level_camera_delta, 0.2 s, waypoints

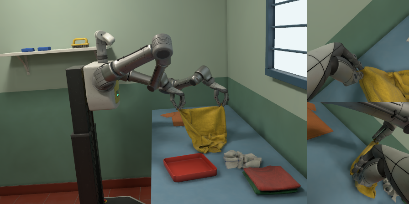R 121 460 1835, 0 100 0, 98 0 19, 0, tips 18 47 132, 26 61 136, 7 59 134, -12 55 131. L 394 462 1838, 0 100 0, -99 0 14, 0, tips 18 -44 133, 25 -60 135, 6 -60 135, -11 -55 131. Base. Camera 1482, -2 22 98, 100 7 0

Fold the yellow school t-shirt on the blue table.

R493446473500500500501t500510496i498489496m500499500r500500500 L494444471500500500501t501488496i498510496m500504498r500500500 B500500500
